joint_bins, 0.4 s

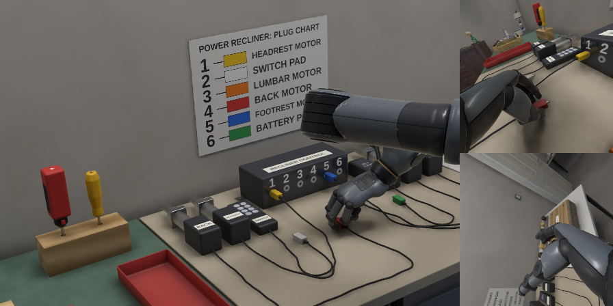R joints 44 59 -18 144 -147 72 -16, 486 -18 383, 55 83 7, 79 -49 -37, 96, tips 17 -13 122, 29 106 123, 6 107 125, -18 107 121. L joints 37 91 -59 104 -123 101 -14, 400 501 20, 18 29 -94, 68 -73 -9, 22, tips 17 -28 124, 25 -66 125, 6 -66 125, -13 -40 67. Torso joints 558. Camera -1032 382 754, 90 23 -36, 23 -97 -7

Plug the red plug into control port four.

128 128 128 128 128 128 128 255 128 128 128 128 128 128 128 128 128 128 128 128 128 127 128 126 127 127 127 47 128 125 128 128 131 128 128 131 128 128 128 128 128
